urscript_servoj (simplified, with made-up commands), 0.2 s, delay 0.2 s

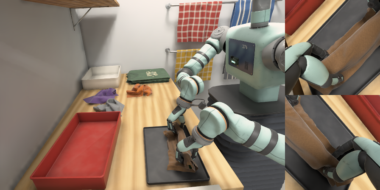R joints 63 -1 -58 84 61 -116 114, 419 155 809, -22 7 -97, 97 9 -21, 0, tips 13 31 103, 17 43 102, 4 43 102. L joints 12 48 -5 121 78 -100 57, 420 298 804, -22 -10 -97, -97 12 21, 13, tips 13 -26 104, 17 -51 104, 4 -51 105. Torso joints 211. Base. Camera 585 715 1258, -4 -90 -43, -100 6 -5
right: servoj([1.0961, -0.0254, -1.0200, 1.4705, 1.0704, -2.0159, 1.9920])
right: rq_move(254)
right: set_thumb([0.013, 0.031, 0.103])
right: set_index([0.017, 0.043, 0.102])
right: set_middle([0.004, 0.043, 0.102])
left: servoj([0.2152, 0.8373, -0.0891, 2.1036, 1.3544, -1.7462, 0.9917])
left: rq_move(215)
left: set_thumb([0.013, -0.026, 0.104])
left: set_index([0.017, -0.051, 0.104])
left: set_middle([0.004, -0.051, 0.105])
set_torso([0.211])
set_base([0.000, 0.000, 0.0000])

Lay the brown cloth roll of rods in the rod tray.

right: servoj([1.0923, -0.0196, -1.0314, 1.4715, 1.0484, -1.9954, 1.9868])
right: rq_move(243)
right: set_thumb([0.013, 0.030, 0.103])
right: set_index([0.018, 0.051, 0.105])
right: set_middle([0.004, 0.052, 0.105])
left: servoj([0.2109, 0.8275, -0.0852, 2.1009, 1.3337, -1.7281, 0.9741])
left: rq_move(255)
left: set_thumb([0.013, -0.030, 0.103])
left: set_index([0.017, -0.053, 0.105])
left: set_middle([0.003, -0.052, 0.105])
